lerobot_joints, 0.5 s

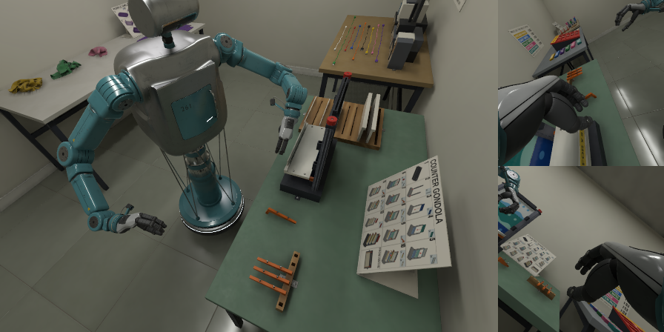R joints -26 45 13 90 -7 49 51, 394 -398 889, 75 44 -50, 44 25 87, 38, tips 15 20 124, 24 73 125, 7 73 125. L joints 51 46 -48 105 79 -65 -7, 473 148 936, -14 -16 -98, -61 79 -4, 20, tips 15 -29 124, 23 -64 125, 6 -65 125. Torso joints 318. Base. Camera 895 -417 1600, -50 45 -74, 72 70 -5
{"right_j1.pos": -26.4, "right_j2.pos": 44.7, "right_j3.pos": 12.8, "right_j4.pos": 90.2, "right_j5.pos": -7.4, "right_j6.pos": 49.5, "right_j7.pos": 50.9, "right_grip.pos": 39, "right_thumb_x.pos": 14.5, "right_thumb_y.pos": 20.0, "right_thumb_z.pos": 124.4, "right_index_x.pos": 24.1, "right_index_y.pos": 73.0, "right_index_z.pos": 125.2, "right_middle_x.pos": 6.6, "right_middle_y.pos": 72.8, "right_middle_z.pos": 125.4, "left_j1.pos": 51.5, "left_j2.pos": 46.3, "left_j3.pos": -47.6, "left_j4.pos": 104.8, "left_j5.pos": 79.2, "left_j6.pos": -65.0, "left_j7.pos": -6.9, "left_grip.pos": 21, "left_thumb_x.pos": 14.8, "left_thumb_y.pos": -29.1, "left_thumb_z.pos": 124.2, "left_index_x.pos": 23.3, "left_index_y.pos": -64.3, "left_index_z.pos": 125.3, "left_middle_x.pos": 6.3, "left_middle_y.pos": -64.5, "left_middle_z.pos": 124.8, "t1.pos": 317.8, "forward.pos": 0.0, "left.pos": 0.0, "turn_left.pos": 0.0}

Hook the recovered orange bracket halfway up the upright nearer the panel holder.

{"right_j1.pos": -26.6, "right_j2.pos": 44.7, "right_j3.pos": 12.9, "right_j4.pos": 90.3, "right_j5.pos": -7.4, "right_j6.pos": 49.4, "right_j7.pos": 50.8, "right_grip.pos": 40, "right_thumb_x.pos": 14.6, "right_thumb_y.pos": 19.4, "right_thumb_z.pos": 124.4, "right_index_x.pos": 24.2, "right_index_y.pos": 73.5, "right_index_z.pos": 125.2, "right_middle_x.pos": 6.7, "right_middle_y.pos": 72.8, "right_middle_z.pos": 125.4, "left_j1.pos": 51.4, "left_j2.pos": 46.5, "left_j3.pos": -47.5, "left_j4.pos": 104.9, "left_j5.pos": 79.2, "left_j6.pos": -64.9, "left_j7.pos": -6.9, "left_grip.pos": 22, "left_thumb_x.pos": 14.9, "left_thumb_y.pos": -28.7, "left_thumb_z.pos": 123.9, "left_index_x.pos": 23.4, "left_index_y.pos": -63.8, "left_index_z.pos": 124.8, "left_middle_x.pos": 6.3, "left_middle_y.pos": -65.3, "left_middle_z.pos": 124.9, "t1.pos": 317.8, "forward.pos": 31.9, "left.pos": -116.5, "turn_left.pos": 0.0}
